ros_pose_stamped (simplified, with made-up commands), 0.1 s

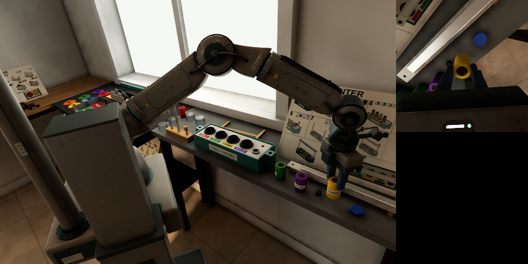R -183 -590 91, 0 -1 -100, -99 14 0, 35. Base. Camera -617 -125 624, 85 -17 -50, -27 -95 -14
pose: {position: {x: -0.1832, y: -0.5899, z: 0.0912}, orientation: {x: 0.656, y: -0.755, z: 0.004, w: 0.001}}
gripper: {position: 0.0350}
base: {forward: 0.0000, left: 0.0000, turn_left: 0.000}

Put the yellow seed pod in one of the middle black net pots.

pose: {position: {x: -0.1468, y: -0.5745, z: 0.1251}, orientation: {x: 0.656, y: -0.755, z: 0.004, w: 0.001}}
gripper: {position: 0.0254}
